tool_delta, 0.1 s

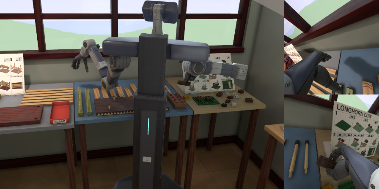R 334 705 1894, -31 94 13, 37 -1 93, 25, tips 15 28 123, 23 68 125, 6 68 124, -10 43 56, -22 42 51. L -424 637 1937, 0 100 0, 78 0 -63, 96, tips 15 12 123, 21 -106 124, 4 -106 125, -13 -107 122, -28 -104 102. Base. Camera 804, 1 39 92, 100 -3 0

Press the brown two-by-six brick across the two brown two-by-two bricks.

R449485489507500480486t504532486i498482494m500485494r500500500l501499501 L500500500 B500500500
